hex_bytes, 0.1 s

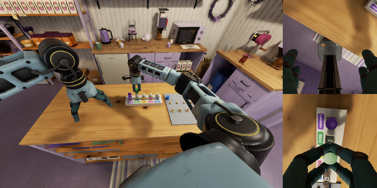R -35 494 508, 0 100 0, -12 0 99, 0, tips 19 -5 131, 19 6 131, -19 6 130, -19 -5 130. L -199 324 224, 0 100 0, 84 0 54, 112, tips 19 66 131, 19 -66 131, -19 -66 131, -19 66 131. Head -33 47. Camera 637, 0 73 68, 100 0 0

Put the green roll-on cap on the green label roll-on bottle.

7FD7FE8187FE8016FFFFF800800800800800800800800800800800800800800800800800800000800800800800800800800800800800800800800800
